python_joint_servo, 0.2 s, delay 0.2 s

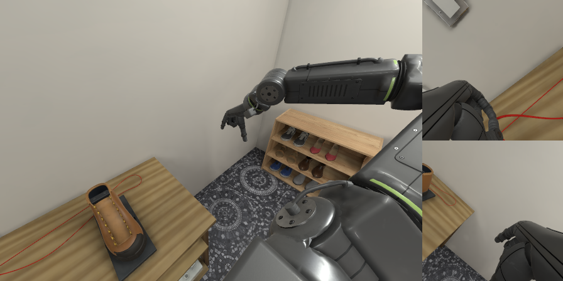R joints 35 126 -36 127 106 -41 18, 381 -421 428, 0 0 -100, 100 0 0, 61, tips 13 -11 103, 13 89 104, 5 37 62, -9 34 55, -18 33 50. L joints 93 50 -122 64 80 -27 37, 670 410 216, 7 1 -100, -99 -13 -7, 0, tips 15 -34 89, 16 -45 91, 5 -37 54, -8 -35 48, -18 -35 44. Torso joints 848. Base. Head -44 37. Camera 118 -61 732, 57 -55 -61, -70 -72 0
right.servo_j([0.606, 2.205, -0.623, 2.209, 1.846, -0.714, 0.314])
right.gripper.move(0.061)
right.move_thumb(0.013, -0.011, 0.103)
right.move_index(0.013, 0.089, 0.104)
right.move_middle(0.005, 0.037, 0.062)
right.move_ring(-0.009, 0.034, 0.055)
right.move_little(-0.018, 0.033, 0.050)
left.servo_j([1.625, 0.865, -2.131, 1.116, 1.393, -0.471, 0.645])
left.gripper.move(0.000)
left.move_thumb(0.015, -0.034, 0.089)
left.move_index(0.016, -0.045, 0.091)
left.move_middle(0.005, -0.037, 0.054)
left.move_ring(-0.008, -0.035, 0.048)
left.move_little(-0.018, -0.035, 0.044)
torso.move(0.848)
base.move(0.000, 0.000, 0.000)
head.move(-0.770, 0.653)

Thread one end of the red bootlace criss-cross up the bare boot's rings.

right.servo_j([0.604, 2.204, -0.620, 2.208, 1.845, -0.715, 0.315])
right.move_thumb(0.013, -0.010, 0.103)
right.move_middle(0.006, 0.037, 0.063)
right.move_ring(-0.009, 0.033, 0.056)
left.servo_j([1.624, 0.864, -2.131, 1.113, 1.396, -0.471, 0.642])
left.move_thumb(0.015, -0.036, 0.089)
left.move_index(0.016, -0.042, 0.089)
left.move_ring(-0.008, -0.035, 0.049)
